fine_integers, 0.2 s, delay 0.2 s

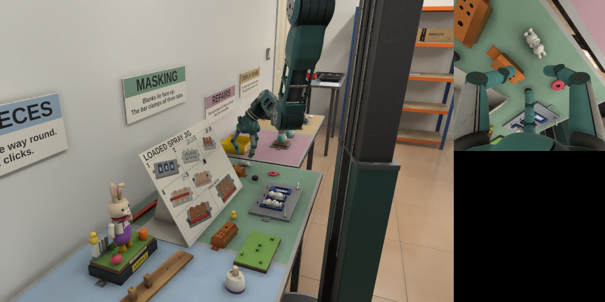R 238 -377 90, 2 -1 -100, -99 10 -2, 56, tips 0 -36 152, 32 18 152, -31 18 152. Base. Camera 226 954 601, 7 -93 -36, -100 -8 0
23789,-37689,9000,-21031,23245,-323,5569,0,-3605,15208,3174,1832,15242,-3095,1787,15209,0,0,0

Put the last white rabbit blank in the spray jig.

24708,-42086,7612,-22223,22117,55,5564,0,-3572,15282,3216,1834,15244,-3124,1753,15203,8,0,-2
